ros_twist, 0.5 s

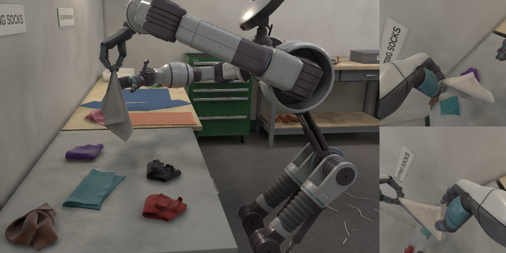R 691 -381 1043, -1 98 -21, 100 1 0, 59, tips 21 18 153, 30 97 155, 6 99 155. L 715 -197 1177, 0 38 -93, -100 -1 0, 0, tips 22 -50 152, 29 -69 154, 6 -68 153. Base. Camera 586 1332 1394, -12 -95 -30, -99 12 1

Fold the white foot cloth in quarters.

right_twist: {linear: {x: 0.000, y: 0.000, z: 0.000}, angular: {x: 0.00, y: 0.00, z: 0.00}}
right_gripper: {position: 0.059}
right_thumb: {thumb_x: 0.000, thumb_y: 0.000, thumb_z: 0.000}
right_index: {index_x: 0.000, index_y: 0.000, index_z: 0.000}
right_middle: {middle_x: 0.000, middle_y: 0.000, middle_z: 0.000}
left_twist: {linear: {x: 0.000, y: 0.000, z: 0.000}, angular: {x: 0.00, y: 0.00, z: 0.00}}
left_gripper: {position: 0.000}
left_thumb: {thumb_x: 0.000, thumb_y: 0.000, thumb_z: 0.000}
left_index: {index_x: 0.000, index_y: 0.000, index_z: 0.000}
left_middle: {middle_x: 0.000, middle_y: 0.000, middle_z: 0.000}
cmd_vel: {linear: {x: 0.000, y: 0.000}, angular: {z: 0.000}}
